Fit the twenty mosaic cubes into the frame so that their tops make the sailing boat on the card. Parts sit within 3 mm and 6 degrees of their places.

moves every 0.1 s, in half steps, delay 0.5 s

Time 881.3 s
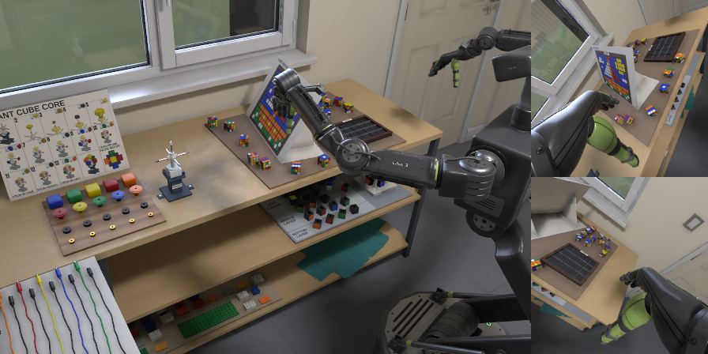C536 R680701700489599494443498582096t515488623i521606624m504606625r487607622l472604602e764650643 L524704612500600500497500400096t515512623i521394624m504394625r487393622l472396602e564687537

R501518481488502511500e516548505
R495518478488500511500e513550507
R487516475490500510500e509550509
R481514474490498510500e502548512
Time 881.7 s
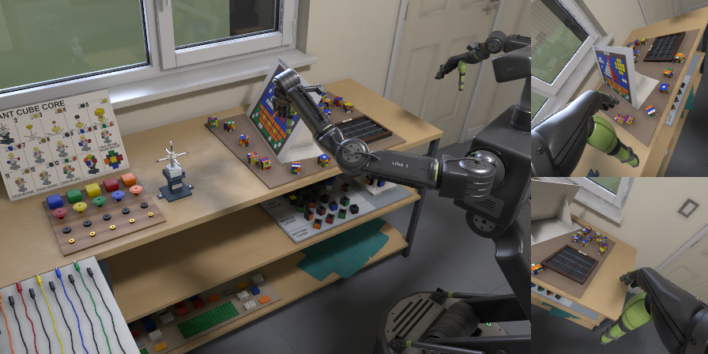C536 R686704699480597488450500586096t515488623i521606624m504606625r487607622l472604602e771658641 L524704612500600500497500400096t515512623i521394624m504394625r487393622l472396602e564687537

R472512469489496508500e498550517
R465510469490494507500e492544520
R462508466490490507500e485540524
R458502463492488506500e482534525
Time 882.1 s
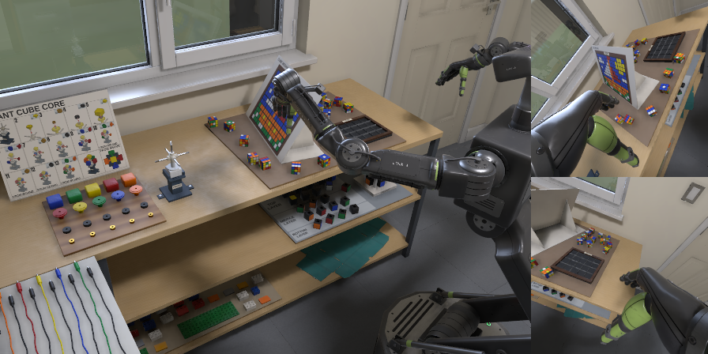C536 R685708694471594480451503587096t515488623i521606624m504606625r487607622l472604602e775668641 L524704612500600500497500400096t515512623i521394624m504394625r487393622l472396602e564687537

R454498461496488505500e478528527
R452494460497488504500e473522530
R453492459498488501500
R456488460500486500500
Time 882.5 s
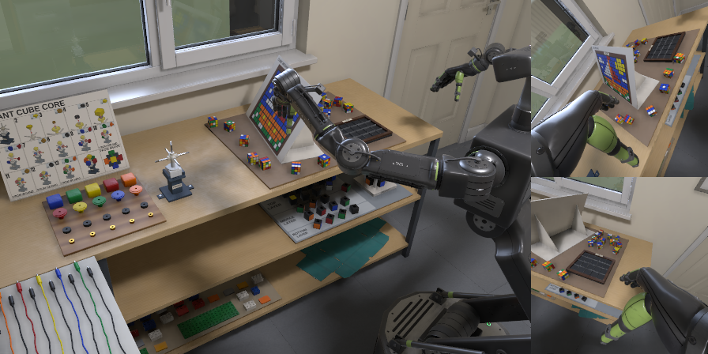C536 R678711688466590472447507585096t515488623i521606624m504606625r487607622l472604602e775678644 L524704612500600500497500400096t515512623i521394624m504394625r487393622l472396602e564687537

R458486459501486497500
R461484460503486496500
R463482461507488496500
R469482462509488495500
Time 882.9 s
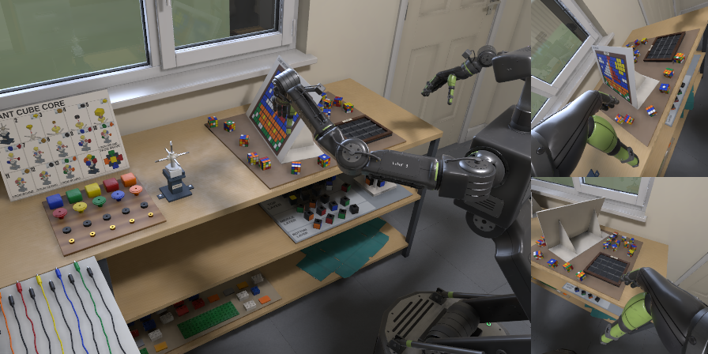C536 R668711679466588465439508579096t515488623i521606624m504606625r487607622l472604602e770684650 L524704612500600500497500400096t515512623i521394624m504394625r487393622l472396602e564687537

R472480465510488493500
R479482468511490492500
R482482471511492492500
R486482473511494492500
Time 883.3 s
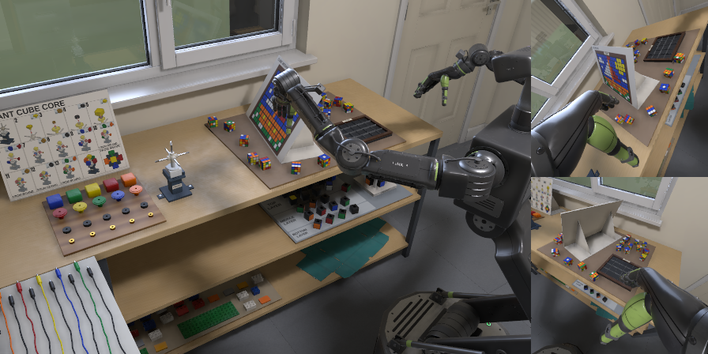C536 R659708671472589463432509573096t515488623i521606624m504606625r487607622l472604602e762688657 L524704612500600500497500400096t515512623i521394624m504394625r487393622l472396602e564687537

R489482479513494491500e508390489 Le499500503
R493482483515496490500e520360478
R502480487517500489500e521372475
R509478491518502488500e514388475
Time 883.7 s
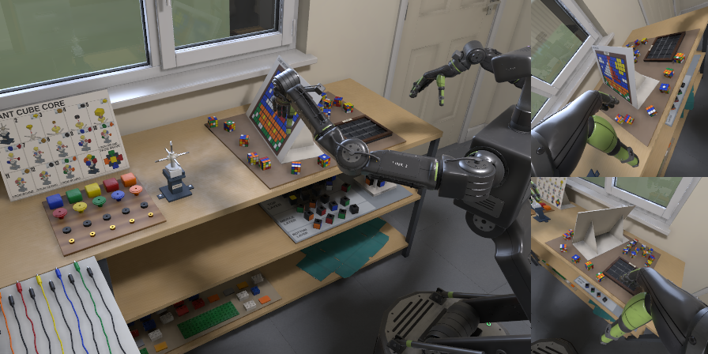C536 R654705664480593469426507567096t515488623i521606624m504606625r487607622l472604602e753690662 L524704612500600500497500400096t515512623i521394624m504394625r487393622l472396602e564687537

R512476493521504489500e506406477
R514476497521504489500e503426480
R510480497516504492500e497450486
R508486498511504492500e494468492
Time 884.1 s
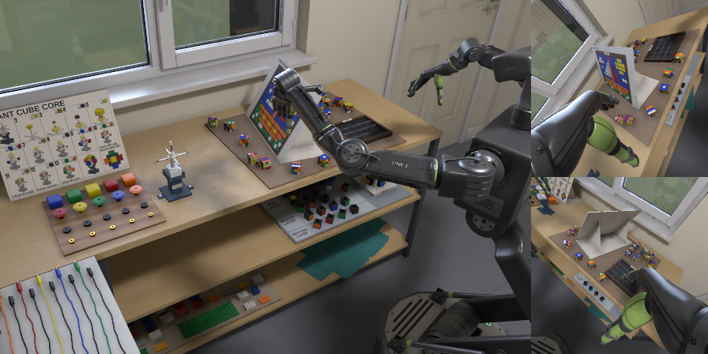C536 R651702660487596475423506564096t515488623i521606624m504606625r487607622l472604602e748682664 L524704612500600500497500400096t515512623i521394624m504394625r487393622l472396602e564687537

R508488498511502494500e495474491
R506488499511502494500e498476492
R506488499509502495500e496480493
R506490499507502496500e499482494
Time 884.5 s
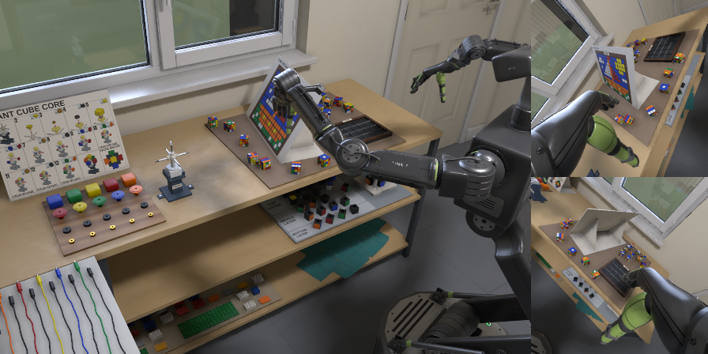C536 R653698659494599488425503566096t515488623i521606624m504606625r487607622l472604602e749666661 L524704612500600500497500400096t515512623i521394624m504394625r487393622l472396602e564687537

R506492499505502497500e500486496
R506494499504502498500e500490496
R504494498504502498500
hold
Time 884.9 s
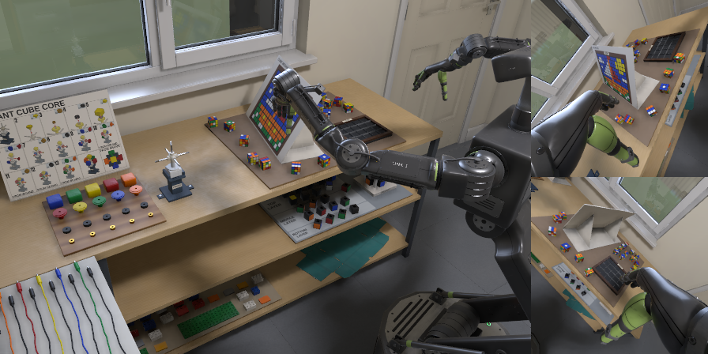C536 R654696660498600496426501568096t515488623i521606624m504606625r487607622l472604602e749660659 L524704612500600500497500400096t515512623i521394624m504394625r487393622l472396602e564687537

hold
R502498499
hold
hold
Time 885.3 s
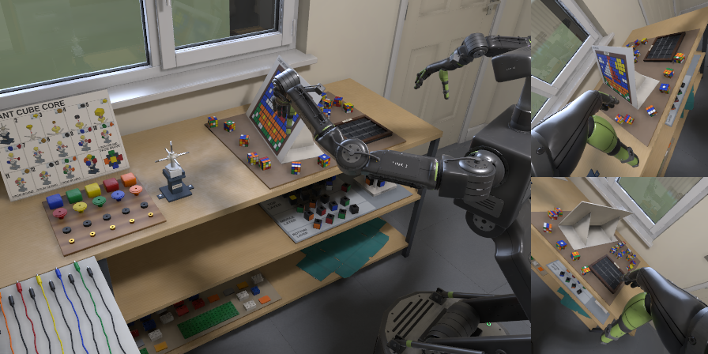C536 R655695660500600499427500569096t515488623i521606624m504606625r487607622l472604602e749656657 L524704612500600500497500400096t515512623i521394624m504394625r487393622l472396602e564687537

hold
hold
R501496497
R503496496
hold
R501498497
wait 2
B503501504
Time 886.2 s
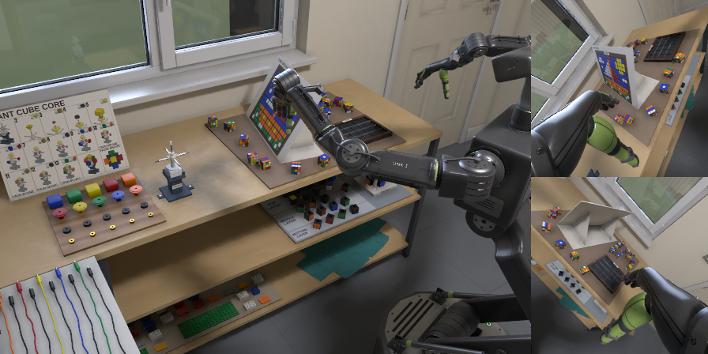C536 R655694660500600500428500569096t515488623i521606624m504606625r487607622l472604602e749656657 L524704612500600500497500400096t515512623i521394624m504394625r487393622l472396602e564687537

B508503512
B515505522
B523507532
B530509541
B535512549
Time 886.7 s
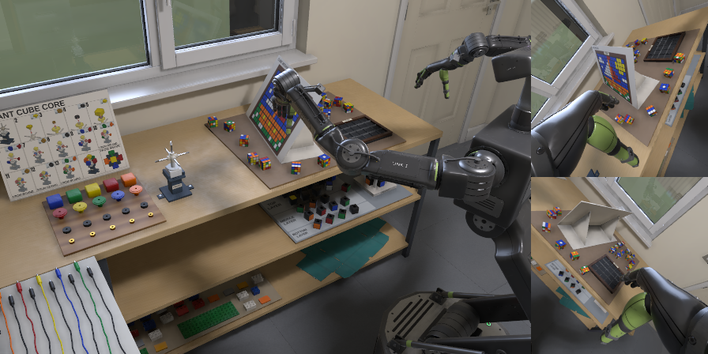C536 R655694660500600500428500569096t515488623i521606624m504606625r487607622l472604602e749656657 L524704612500600500497500400096t515512623i521394624m504394625r487393622l472396602e564687537

B540514556
B544515563
B548517569
B551519573
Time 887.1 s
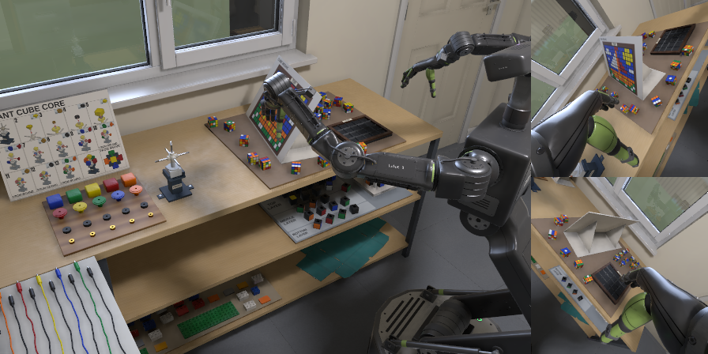C536 R640694661500600500422500563096t515488623i521606624m504606625r487607622l472604602e735656664 L512704603500600500505500400096t515512623i521394624m504394625r487393622l472396602e559687532

B554520577
B555520579
B555520579
B554520578
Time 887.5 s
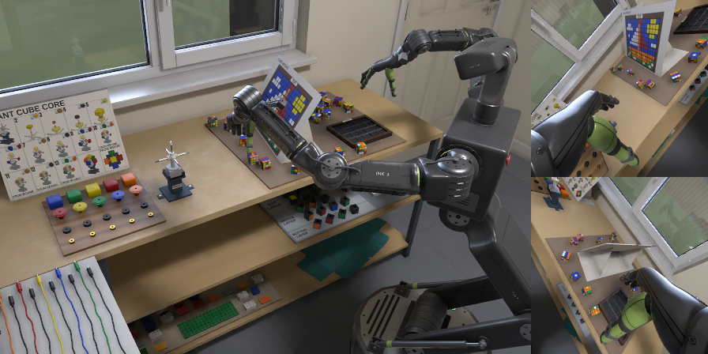C536 R601694659500600500412500548096t515488623i521606624m504606625r487607622l472604602e697656678 L486704578500600500523500403096t515512623i521394624m504394625r487393622l472396602e547687518

B553520576
B551519573
B548517569
B544515563
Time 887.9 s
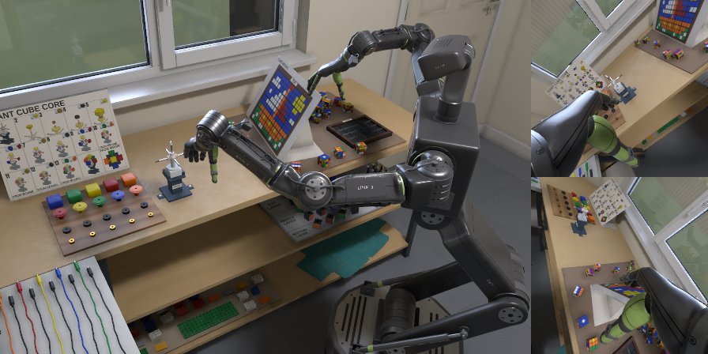C536 R552695644500600500403500526096t515488623i521606624m504606625r487607622l472604602e643656686 L460704539500600500546500411096t515512623i521394624m504394625r487393622l472396602e533687495

B540514556
B534512548
B528509541
B522507532
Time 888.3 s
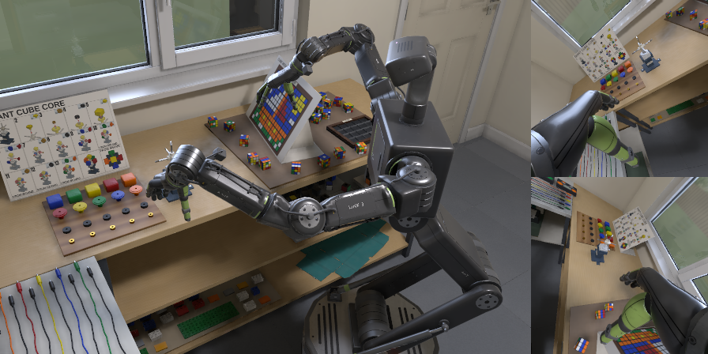C536 R510694620500600500400500503096t515488623i521606624m504606625r487607622l472604602e588656681 L445704496500600500565500424096t515512623i521394624m504394625r487393622l472396602e526687470

B516505522
B509503512
hold
hold
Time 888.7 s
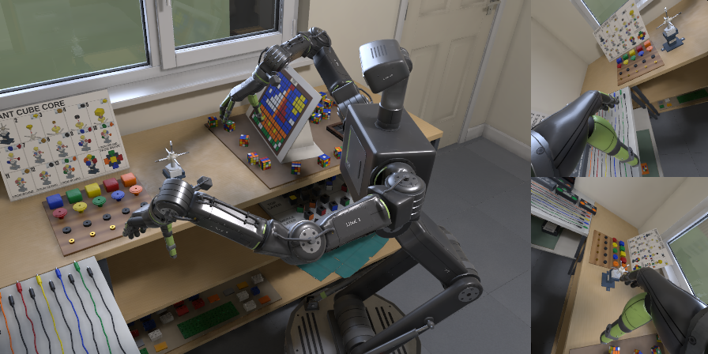C536 R484694596500600500401500486096t515488623i521606624m504606625r487607622l472604602e548656669 L440704464500600501576500436096t515512623i521394624m504394625r487393622l472396602e524687450

hold
hold
hold
hold
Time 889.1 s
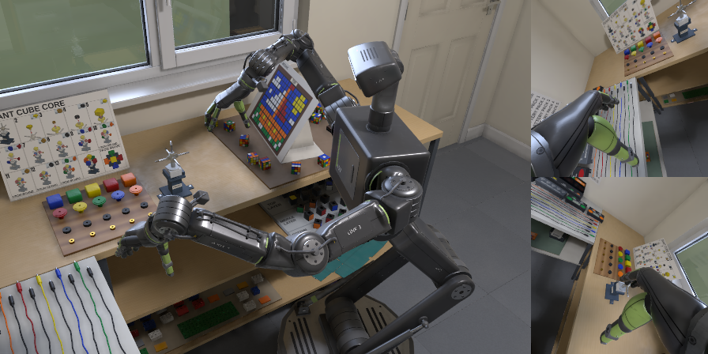C536 R476694587500600501402500481096t515488623i521606624m504606625r487607622l472604602e533656662 L439704452500600501580500440096t515512623i521394624m504394625r487393622l472396602e525688442

hold
hold
hold
hold
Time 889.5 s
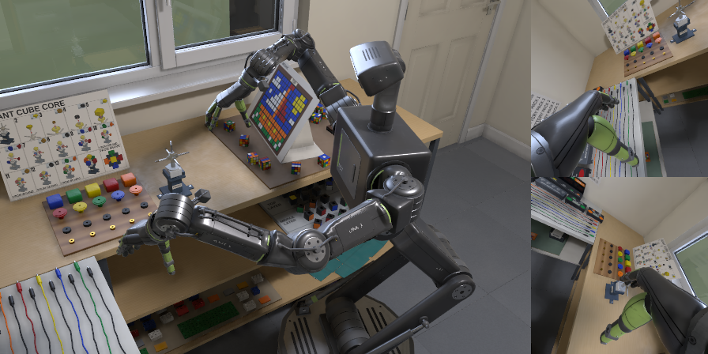C536 R477694588500600500402500481096t515488623i521606624m504606625r487607622l472604602e533656662 L440704453500600500580500440096t515512623i521394624m504394625r487393622l472396602e525687442

Rm500499500
Ri498500500m500488501r500494501l500499500
Ri496500500m500457488r500467498l502482507
Ri495500500m501443464r502439474l505451500
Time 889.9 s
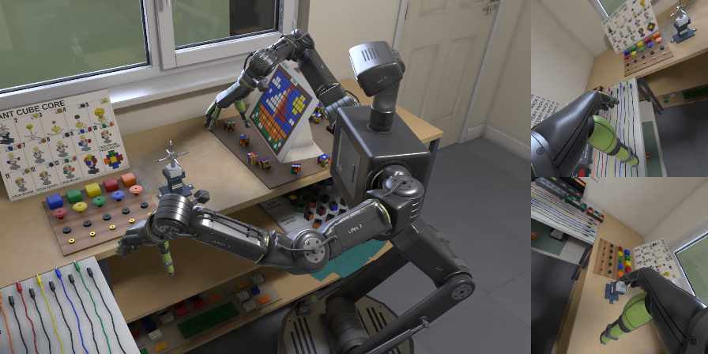C536 R476694588500600500402500481096t515488623i521606624m504606625r487607622l472604602e533656662 L440704453500600500580500440096t515512623i521394624m504394625r487393622l472396602e525687442

Rm502459455r502447453l507439474
Ri498500500m502482467r504472453l505458452
Rm501496487r501494475l503486463
Rm500498493l500500482
Rr500500498l500501496
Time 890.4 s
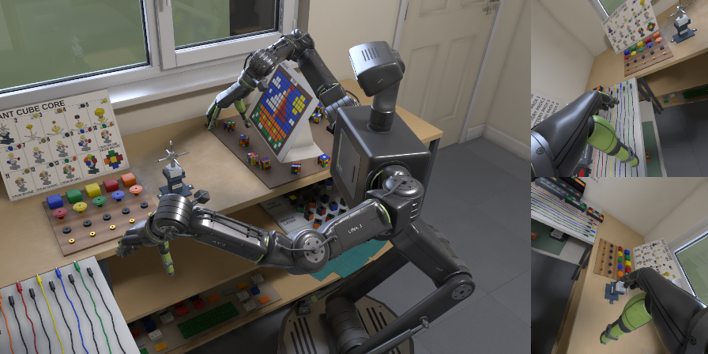C536 R476694588500600500402500481093t515488623i519605624m504586624r487594623l472599605e533656662 L440704453500600500580500440096t515512623i521394624m504394625r487393622l472396602e525687442

R498500513500504500500t500510501i500490501m500500497r500501496l501501497
R488506542500514500500t500512502i500489502e506534520
R479512575500522500500t500513500i500487499
R469516600500530500500t500510496i500487491r500500499
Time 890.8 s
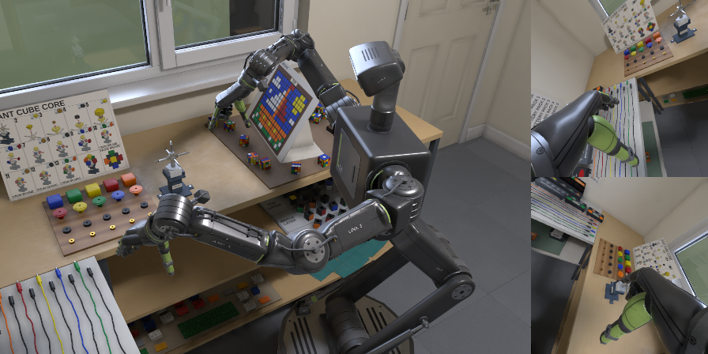C536 R476694588500600500402500481072t515488623i515605624m506544579r490540571l478538565e533656662 L440704453500600500580500440096t515512623i521394624m504394625r487393622l472396602e525687442

R463518615500536500500t500511489i500487485
R457518616500536500500t501512483i501490485
R453518616501536502500t500506489i500497492
R452518614503536501500t500504493i500499497
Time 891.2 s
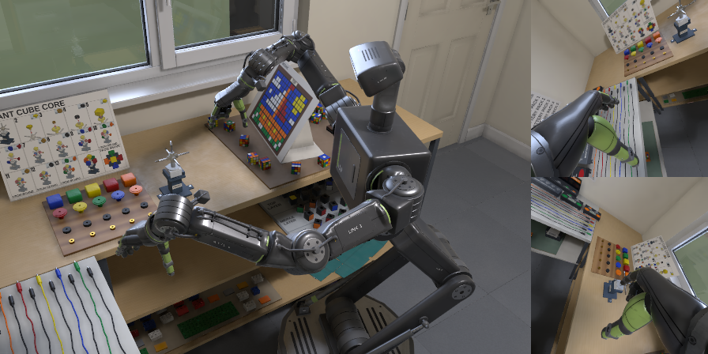C536 R475695592500600500401500486059t515496624i515596625m506544574r490540567l479539560e533659664 L440704452500600500580500440096t515512623i521394624m504394625r487393622l472396602e525687442

R452514614503536501500t499504499i500497500m500500499r500500499
R450512615501534502500t500502498i500499499m501500500
R454512615501532502500t500504498i500496498m500500499r500500499l500500499
R460514616501530502500t500499499i500501500m500500501r500500501l499500500
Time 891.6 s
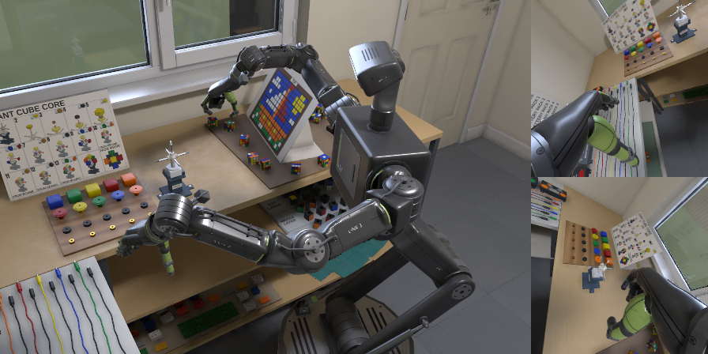C536 R466699615501600499401501510034t516512614i516579611m506544574r490540567l479539560e539672670 L440704453500600500580500440096t515512623i521394624m504394625r487393622l472396602e525687442

R463514619501528502500r500500501l500500501
R471516620503528501500l500500501
R480522619503526501500i500501500
R488530618501524502500r500500499
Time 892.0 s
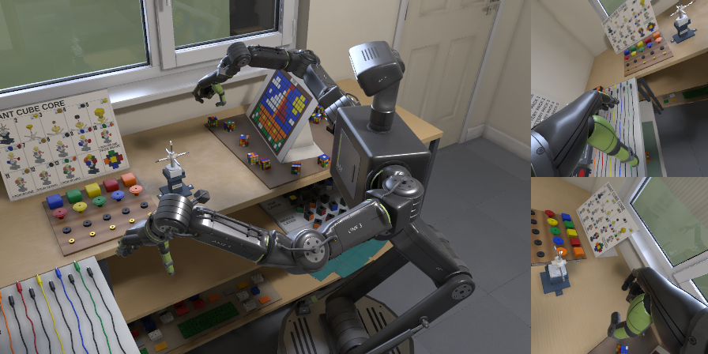C536 R455704641501600499407501536028t516517608i516576608m506544574r490540566l479539560e540677672 L440704453500600500580500440096t515512623i521394624m504394625r487393622l472396602e525687442

R496540616502526504500
R502550610502526504500
R510562604501526502500
R515574596503528501500
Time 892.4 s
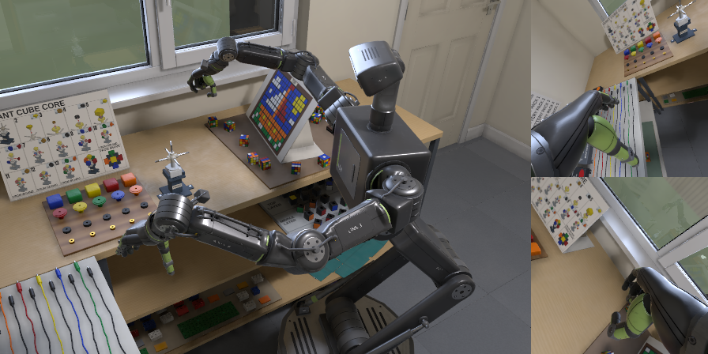C536 R447708668501600499417501556029t516516607i516577608m506544575r490540567l478539560e540678672 L440704453500600500580500440096t515512623i521394624m504394625r487393622l472396602e525687442

R516584586503528501500
R518592577501528502500
R518596568502530504500
R517598557502530504500
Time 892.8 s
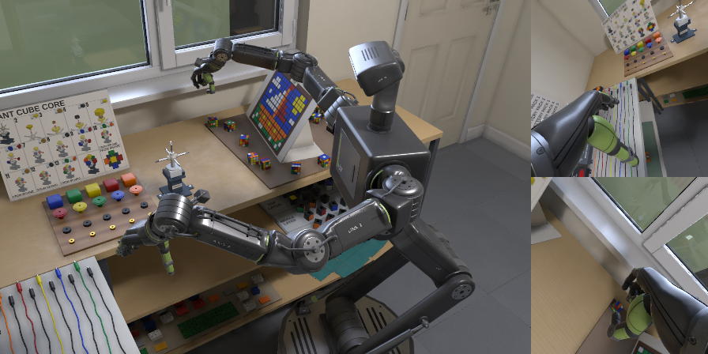C536 R445718694501600499429501571029t516516607i516577608m506544575r490540566l478539560e539680672 L440704453500600500580500440096t515512623i521394624m504394625r487393622l472396602e525687442

R514588543501524502500
R507570521501512502500
R501544506503504501500
R500518500
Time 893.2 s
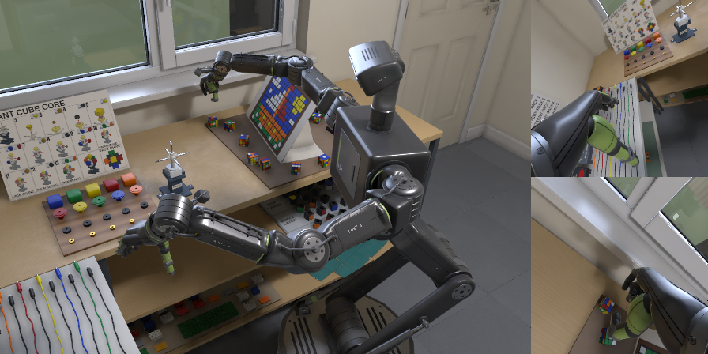C536 R449737714501600499446501584029t516516607i516577608m506544575r490540566l478539560e536683671 L440704453500600500580500440096t515512623i521394624m504394625r487393622l472396602e525687442

hold
hold
hold
hold
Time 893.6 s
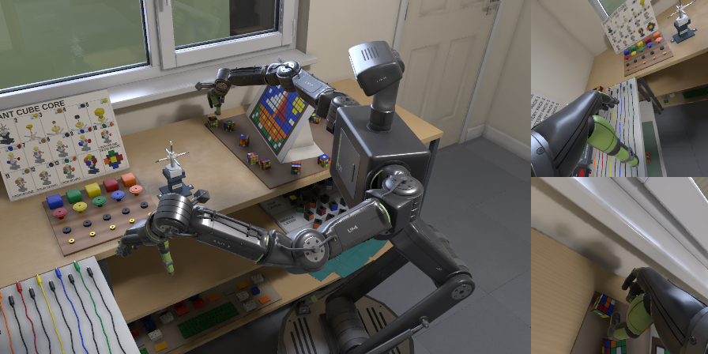C536 R452757724500600499461501592029t516516607i516577608m506544575r490540566l478539560e528687667 L439704453500600500580500440096t515512623i521394624m504394625r487393622l472396602e525687442

hold
R502494495
hold
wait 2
R499500489498498501500
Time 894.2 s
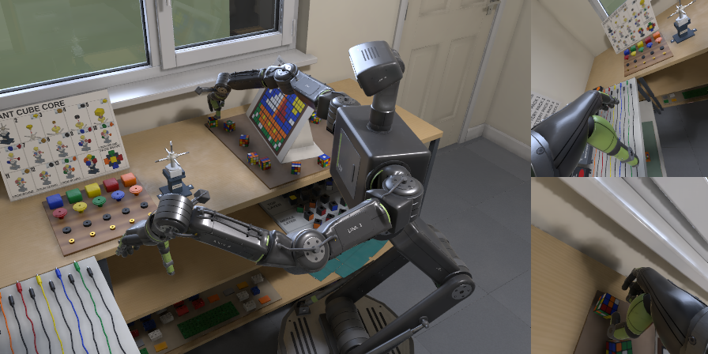C536 R452759724500600500461500592029t516516607i516577608m506544575r490540566l478539560e527688666 L440704453500600500580500440096t515512623i521394624m504394625r487393622l472396602e525687442

R494504480497496499500
R497512486
R501518493
R501518497
R502514499
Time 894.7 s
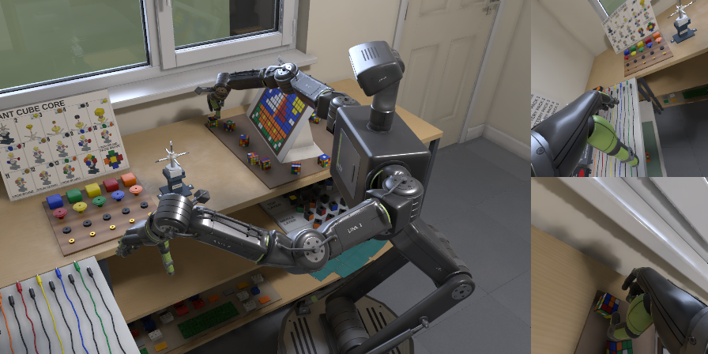C536 R452759724500600500461500592029t516516607i516577608m506544575r490540566l478539560e527688666 L440704453500600500580500440096t515512623i521394624m504394625r487393622l472396602e525687442

hold
R504498498
hold
hold
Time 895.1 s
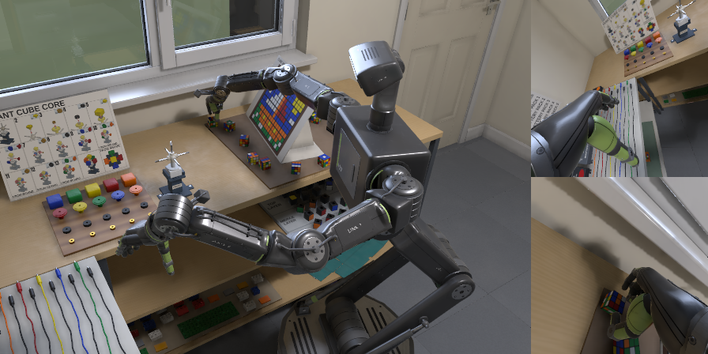C536 R451762721501600499460501592029t516516607i516577608m506544575r490540566l478539560e526689665 L440704453500600500580500440096t515512623i521394624m504394625r487393622l472396602e525687442

hold
hold
hold
R504496498
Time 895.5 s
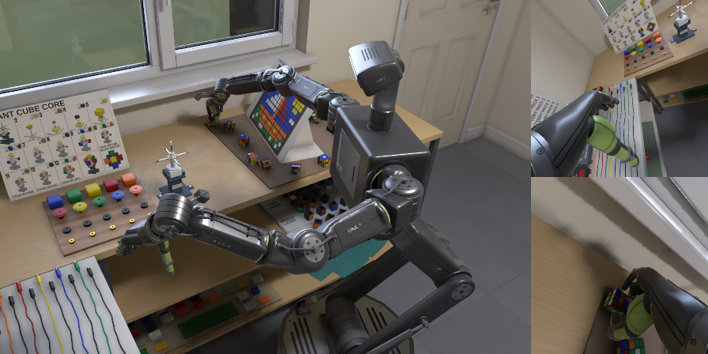C536 R450765721501600499460501592029t516516607i516577608m506544575r490540566l478539560e525690665 L440704453500600500580500440096t515512623i521394624m504394625r487393622l472396602e525687442

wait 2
Rt501512500i501488500
Rt502512500
Ri501493500
Rt500499499i500498499m500500499
Rt499500498i501494497m500500497r500500498l501500498
Rt500504497i502490495r500500497
R504478498t500508497m500500497r500500497l501500497
R504444498t501510497i502489496m500500497r500500497
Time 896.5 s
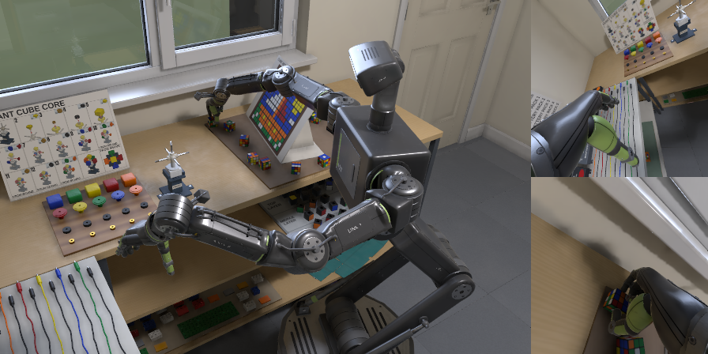C536 R451765721501600499460501592018t516524607i517570608m506544575r490540566l478539560e525690665 L440704453500600500580500440096t515512623i521394624m504394625r487393622l472396602e525687442

R502414492500496500500m500500497r500500497l501500497
R498396479500492500500m500500497r500500497
R491392457500486500500m500500497r500500497l500500498
R483396430500478500500m500500497r500501497l500500498
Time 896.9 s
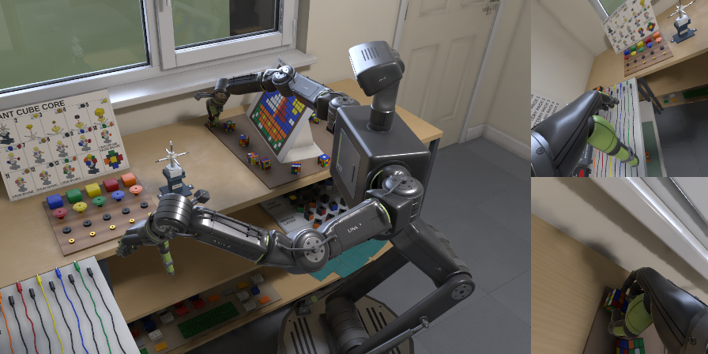C536 R451765721501600499460501592019t516522606i517568607m506544572r490540564l479539558e525690665 L440704453500600500580500440096t515512623i521394624m504394625r487393622l472396602e525687442

R483404412500472500500
R483406405500468500500m500500497r500501498l500501498 L502498499
R487410398500466500500
R491416394499466498500
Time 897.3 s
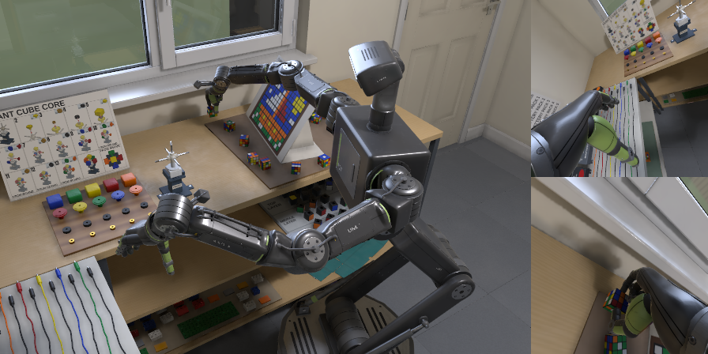C536 R450748719501600499457501590018t517523607i517568608m506544569r490540561l479539555e531685668 L440704453500600500580500440096t515512623i521394624m504394625r487393622l472396602e525687442

R498424390499464498500m500501499r499501499l500501499
R506432384500462500500
R515442379500460500500
R524452374497458499500r500502499l500501499
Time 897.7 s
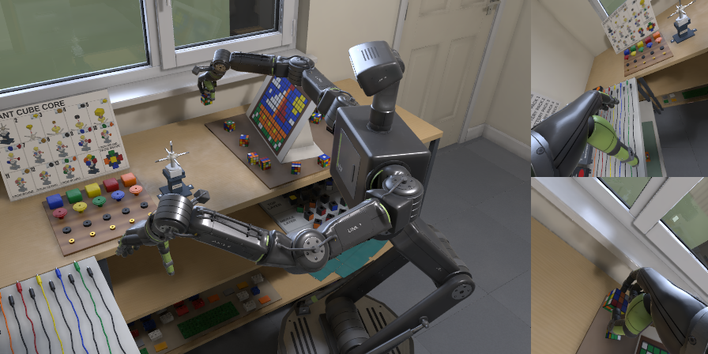C536 R446727702500600500440500580018t517523607i517568608m506544565r490541558l479539553e538683671 L440704453500600500580500440096t515512623i521394624m504394625r487393622l472396602e525687442

R529460371497458499500
R534468371499456498500
R538472371499456498500e495486496
R541474372499456498500e494484497
